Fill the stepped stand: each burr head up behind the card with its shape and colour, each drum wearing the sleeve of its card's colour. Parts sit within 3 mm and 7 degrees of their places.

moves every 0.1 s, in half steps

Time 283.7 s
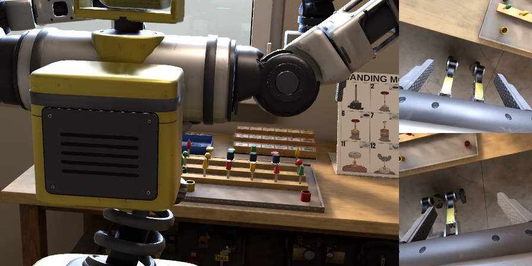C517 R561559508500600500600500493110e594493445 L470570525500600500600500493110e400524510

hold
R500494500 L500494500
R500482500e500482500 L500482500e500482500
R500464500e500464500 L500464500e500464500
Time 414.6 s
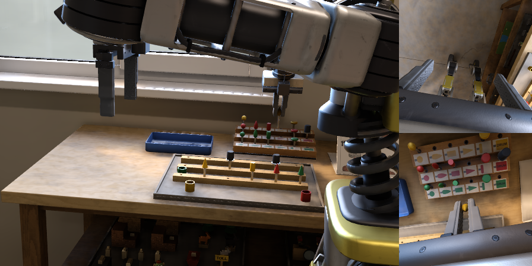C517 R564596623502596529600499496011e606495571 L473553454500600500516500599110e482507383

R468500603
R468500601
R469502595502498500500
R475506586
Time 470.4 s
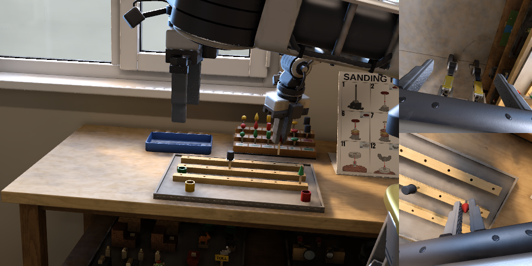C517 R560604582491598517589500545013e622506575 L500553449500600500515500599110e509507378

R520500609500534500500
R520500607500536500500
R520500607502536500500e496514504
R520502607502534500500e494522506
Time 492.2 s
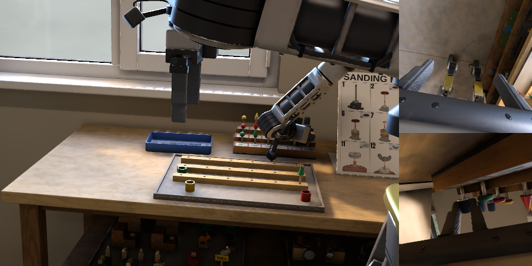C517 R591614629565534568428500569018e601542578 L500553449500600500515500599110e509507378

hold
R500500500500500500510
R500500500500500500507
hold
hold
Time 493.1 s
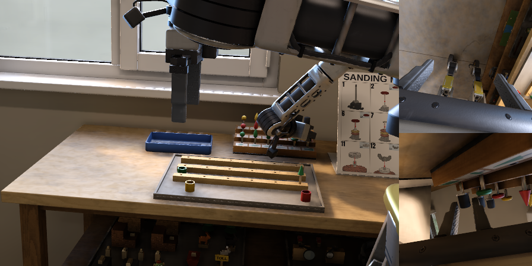C517 R591611629565534568428500569025e602539578 L500553449500600500515500599110e509507378

R471456492485498513500
R441472485470492526500
R416492478457482535509
R410504475449464538500
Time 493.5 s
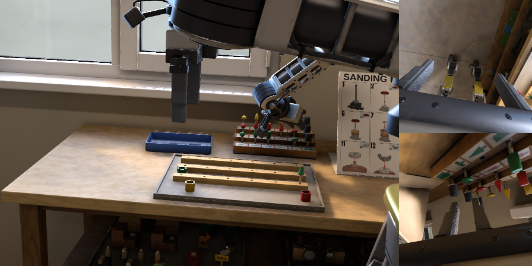C517 R579605626552559562423501564029e605527580 L500553449500600500515500599110e509507378

R416510472446450534500
R423510470444442528500
R427510470446440522500
R433506469447438514500
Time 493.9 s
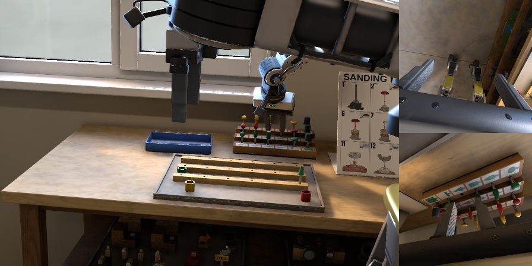C517 R561607619513589544404501527034e608513580 L500553449500600500515500599110e509507378

R441504468450436508500
R447504468452434502500
R451504466456432495500
R453502466459428489500
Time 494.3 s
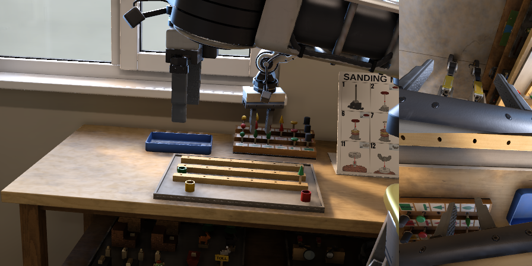C517 R551608613498599516401501484034e607516580 L500553449500600500515500599110e509507378

R455502465463424485500
R459502465469420482500
R461500467477420482500
R459500469487418485500
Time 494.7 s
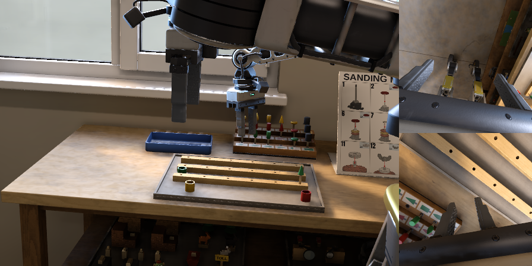C517 R540608605510599490431500428034e597535580 L500553449500600500515500599110e509507378

R458500471493416489500
R458500473497416492500e451520490
R458500473500416494500
R458500471502414494500
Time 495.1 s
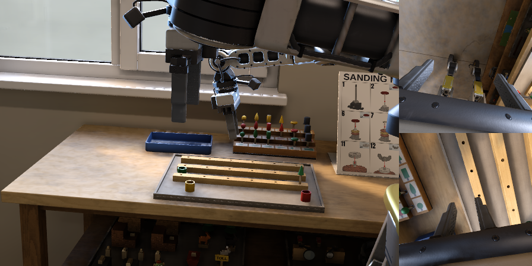C517 R531608599522598497488500401034e585541577 L500553449500600500515500599110e509507378

R457500469501414492500
R457500469503416488500
R455500469505418488500
R453498468507418487500
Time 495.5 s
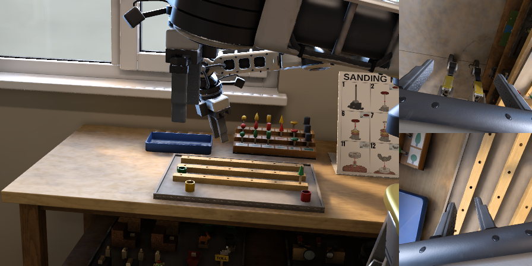C517 R521607592526595515550500413034e577543574 L500553449500600500515500599110e509507378

R453498466509416489500
R451500462511416491500
R447502460513420491500
R446504454511426493500
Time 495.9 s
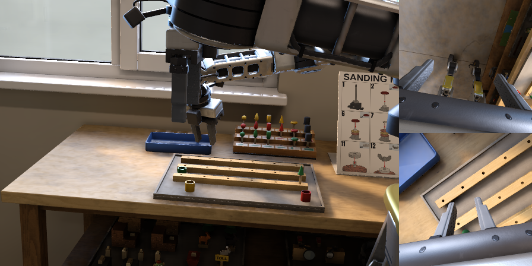C517 R510607584516591538591500459034e571545572 L500553449500600500515500599110e509507378

R448508452512432497500
R452516454508442499500
R456524455506452500500
R467532466504468500500
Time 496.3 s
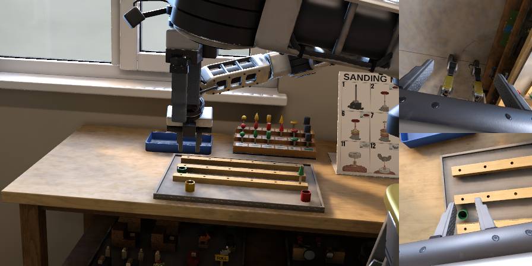C517 R499611574498588548600500504034e567547569 L500553449500600500515500599110e509507378

R482536477500484500500
R493530490
R498520496
R500510500500500500500
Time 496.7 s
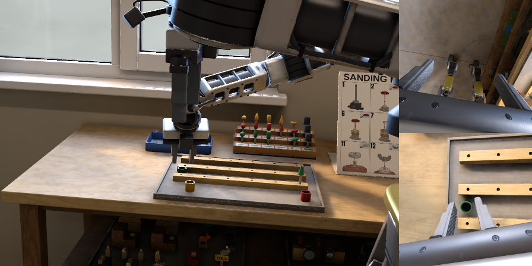C517 R497617571495588547599500511034e566550567 L500553449500600500515500599110e509507378

hold
hold
hold
R498510502
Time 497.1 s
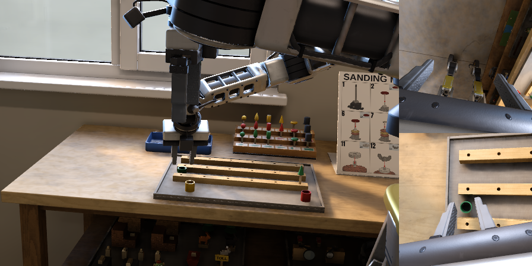C517 R497617571495588547599500511034e566550567 L500553449500600500515500599110e509507378

R498520502
R498526502
R498524502
R500518500
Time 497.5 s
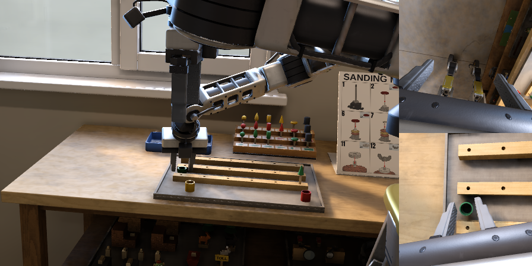C517 R496623571495588547599500511034e565552565 L500553449500600500515500599110e509507378

R500512500
R500506500
hold
R500500500500500500485
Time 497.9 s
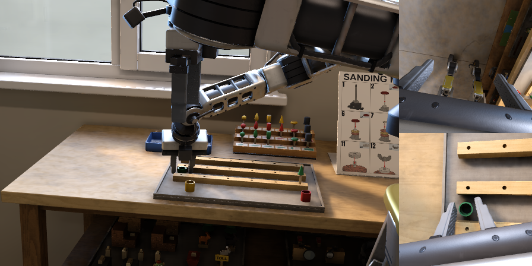C517 R496624571495588547599500511029e565552565 L500553449500600500515500599110e509507378

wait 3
R500500500500500500496
hold
hold
R500492500
R500478500
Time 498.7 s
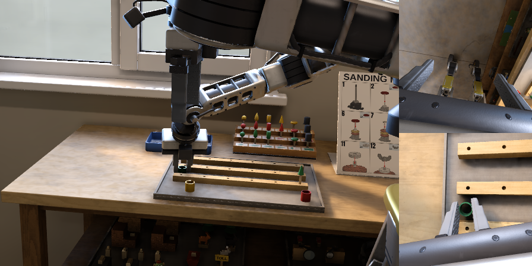C517 R496622571495588548599500511022e565552565 L500553449500600500515500599110e509507378

R502458502500504500500
R508442505500508500500
R527432518500516500500
R553432532500524500500
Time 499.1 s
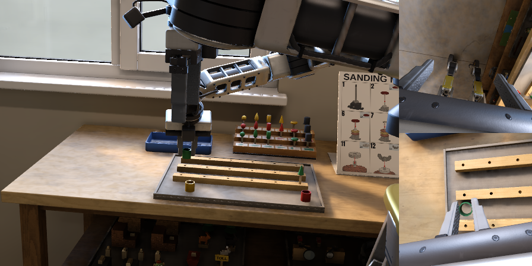C517 R499612573498588548600500505022e567547569 L500553449500600500515500599110e509507378

R572446545500530500500
R582464552500534500500
R586480553500536498500
R586490551500536498500
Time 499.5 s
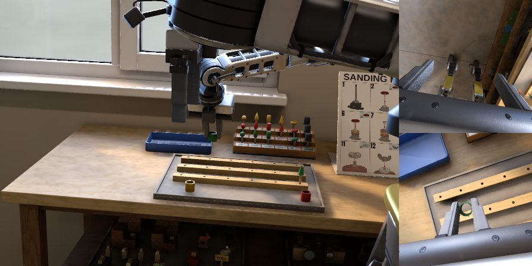C517 R519602585511588546597500477022e580540576 L500553449500600500515500599110e509507378

R580496550500536500500
R578500546500538500500
R576500544500538500500
R574500544500536500500
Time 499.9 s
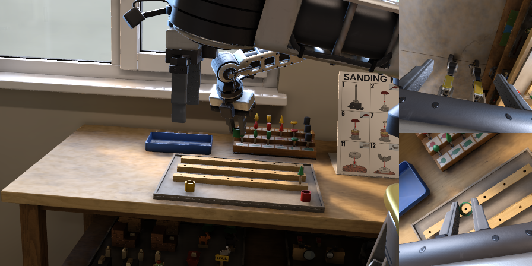C517 R534602594522588542589500454022e591534579 L500553449500600500515500599110e509507378

R574500544500536498500
R574500544500536498500
R576500544500536500500
R578500544500536500500
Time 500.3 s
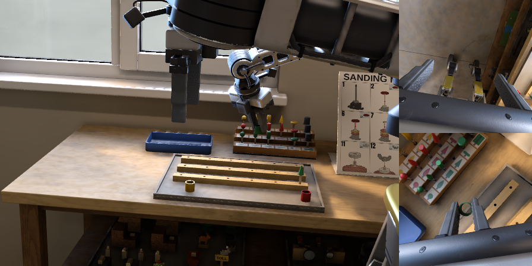C517 R550602604533588535573500431022e599528581 L500553449500600500515500599110e509507378

R578500544500536500500
R578500546500536500500
R582500550500536500500
R586500551500536500500
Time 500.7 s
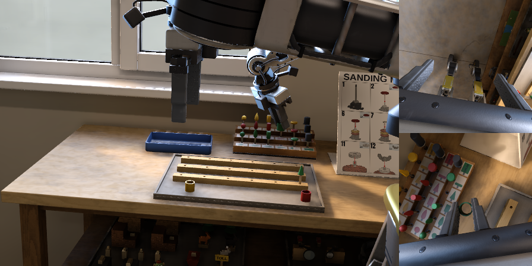C517 R568602614541588524551500414022e606521580 L500553449500600500515500599110e509507378

R584500550500532500500
R578502546500526500500
R567504541500520500500
R557506536500516500500
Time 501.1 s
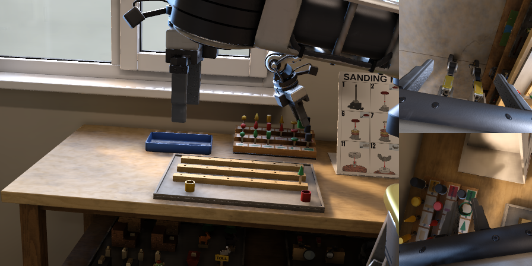C517 R586603625545588514530500405022e610516580 L500553449500600500515500599110e509507378

R542512527
R530516520500504500500
R517516511
R506514504
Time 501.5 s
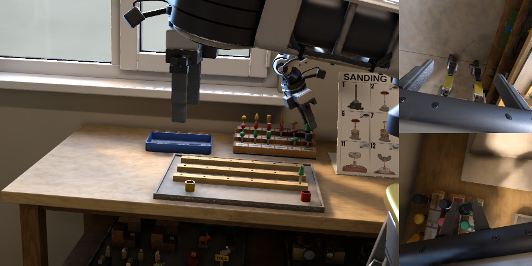C517 R592606629546588513527500404022e609517580 L500553449500600500515500599110e509507378

R500508500
hold
hold
hold
R500504500
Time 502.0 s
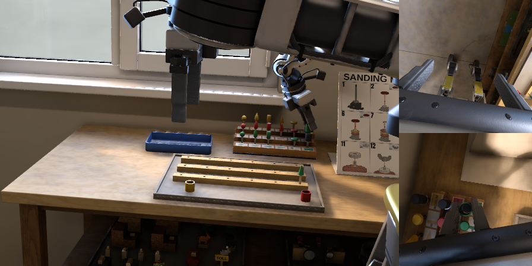C517 R592607629546588513527500404022e609517580 L500553449500600500515500599110e509507378

R500506498
R500508498
R500510500
R500512500
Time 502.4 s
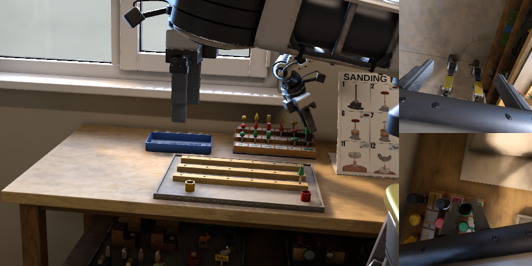C517 R592609628546588513527500404022e609518580 L500553449500600500515500599110e509507378

R500512500
R500510500
R500510500
R500512500
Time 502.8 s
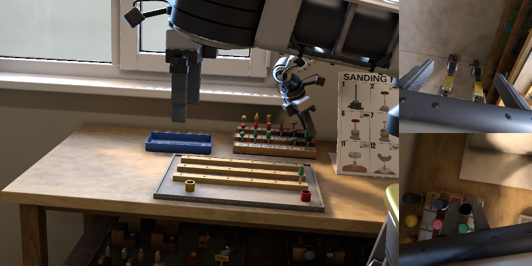C517 R592611628546588513527500404022e608520580 L500553449500600500515500599110e509507378

R500512500
R500512500
R500512500
R500508500
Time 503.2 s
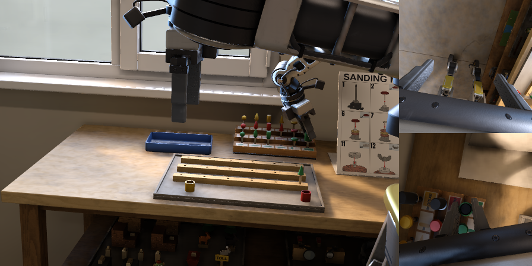C517 R592614628546588513527500404022e607522580 L500553449500600500515500599110e509507378

hold
hold
R500500500500500500510
R500500500500500500507
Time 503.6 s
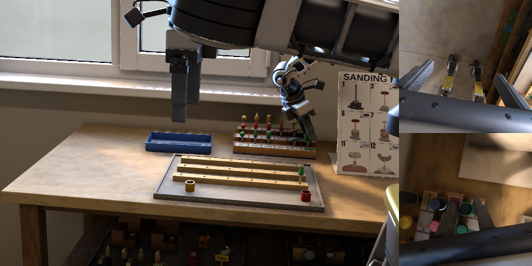C517 R592614628546588513527500404032e607522580 L500553449500600500515500599110e509507378

hold
hold
R500498500
R500490500
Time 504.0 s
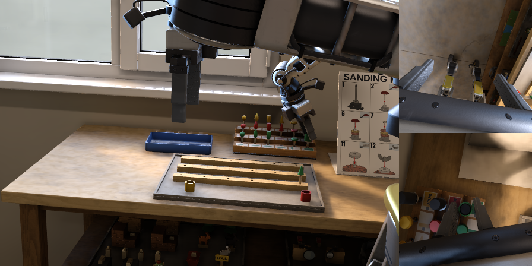C517 R592614628546588513527500404029e607522580 L500553449500600500515500599110e509507378

R500480498
R497468492500498500500
R494462480500496502500
R489472457498494504500
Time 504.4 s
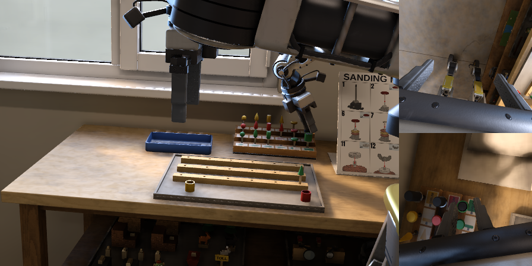C517 R591607625545588514530500404029e610517580 L500553449500600500515500599110e509507378

R483486433498490506497
R477498415497486508500
R474500404495484510500e525470490
R472502398493480513500
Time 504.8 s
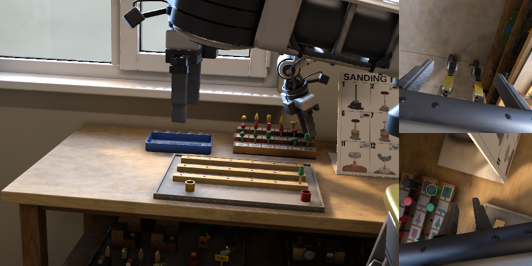C517 R586606606537592516540500408026e615508578 L500553449500600500515500599110e509507378

R472502398493478513500
R472502398493478513500
R470502398491478513500
R472502398491478513500
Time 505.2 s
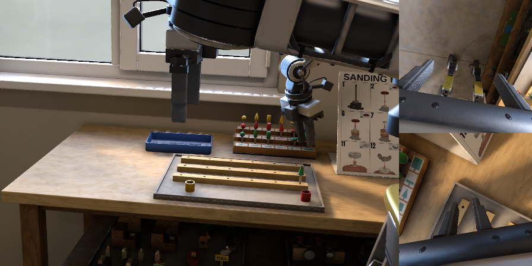C517 R579606584525595517555500417026e618504576 L500553449500600500515500599110e509507378

R474502398491478511500
R475502406493482509500
R475502414492486507500
R480500425494490506500
